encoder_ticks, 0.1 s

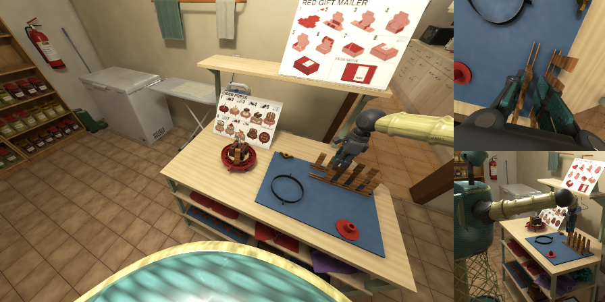R joints 116 47 52 98 106 70 -41, 775 -304 158, -1 0 -100, 99 -11 -1, 26. Torso joints 709. Base. Camera 128 27 711, 68 25 -69, 34 -94 0
3363,2583,2636,3164,3251,2844,1576,26,709,0,0,2048

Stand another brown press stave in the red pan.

3350,2580,2631,3164,3243,2829,1585,26,708,0,0,2048
